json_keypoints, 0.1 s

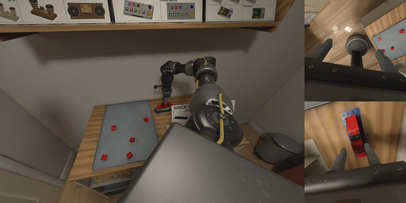R 396 -670 124, 0 0 -100, 72 -69 0, 46. L 585 186 484, 0 0 -100, 0 -100 0, 110. Base. Head -54 41. Camera 99 -69 691, 44 -61 -66, -81 -58 0
{"right": {"points": [395.6, -670.5, 244.4, 372.0, -647.4, 124.4, 419.9, -693.3, 124.5]}, "left": {"points": [585.4, 185.8, 603.7, 585.3, 120.9, 483.7, 585.3, 250.9, 483.7]}, "base": [0.0, 0.0, 0.000], "head": [-0.950, 0.721]}

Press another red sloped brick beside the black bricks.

{"right": {"points": [408.5, -628.3, 245.1, 390.5, -600.6, 125.1, 427.3, -655.8, 125.2]}, "left": {"points": [586.0, 186.1, 603.2, 585.9, 121.1, 483.3, 585.9, 251.1, 483.2]}, "head": [-0.948, 0.721]}
